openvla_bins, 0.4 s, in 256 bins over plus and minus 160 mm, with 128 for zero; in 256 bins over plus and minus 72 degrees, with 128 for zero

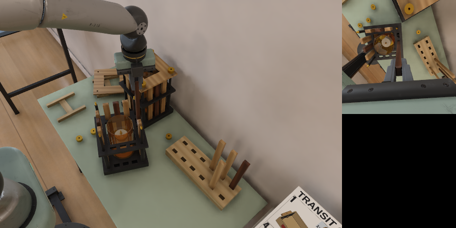R -110 -91 826, -6 62 78, 96 -17 21, 11. Base. Camera 985, 6 -62 -78

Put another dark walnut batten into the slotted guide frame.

128 131 132 128 128 128 0 128 128 128
